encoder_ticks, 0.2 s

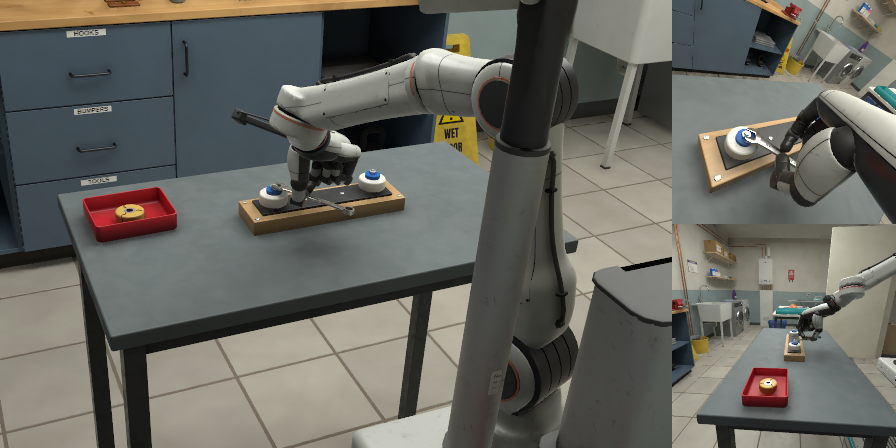R joints -21 4 112 -67 58 84, 634 85 69, 18 1 -98, 69 -72 12, 0, tips 26 53 154, 26 80 158, 10 64 89, -15 61 79, -32 60 72. Torso joints 376. Camera -654 622 791, 79 -37 -49, -39 -92 6
1806,2099,3324,1284,2710,3006,0,26,53,154,26,80,158,10,64,89,-15,61,79,-32,60,72,376

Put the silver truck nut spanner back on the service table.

1809,2101,3322,1285,2708,3005,0,26,67,147,30,62,146,9,64,89,-15,61,80,-30,59,73,376
